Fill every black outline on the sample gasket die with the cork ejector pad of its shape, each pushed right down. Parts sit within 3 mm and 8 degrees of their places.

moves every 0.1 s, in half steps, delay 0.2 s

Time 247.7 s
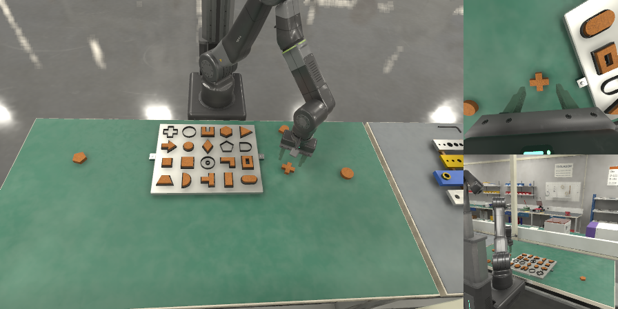C553 R570701391500600500406500535063e538575447

hold
R498498501500502500500
hold
R498504501
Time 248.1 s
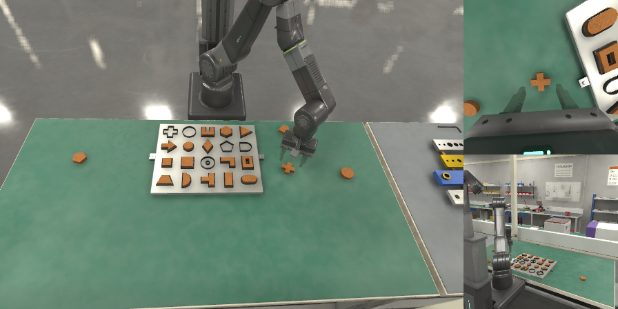C553 R570701391500600500406500535063e539575446

R498512501
R498526501
R498534501
R498536501
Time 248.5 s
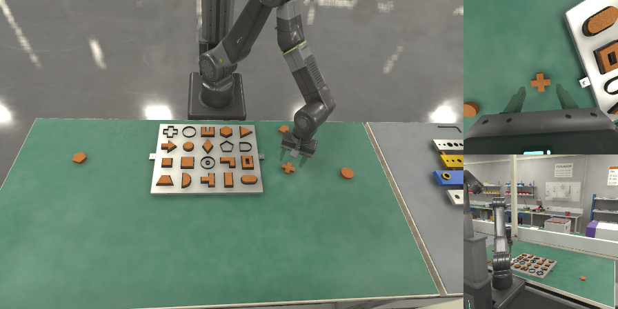C553 R570703391500600500407500536063e539576446

R498532501
R498522501
R499512503
hold
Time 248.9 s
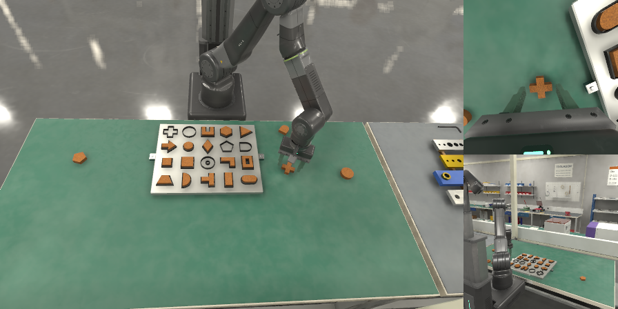C553 R570710391500600500407500536063e543579442

hold
R498498501502500499460
R498498501502500499460
R498498501500500500460
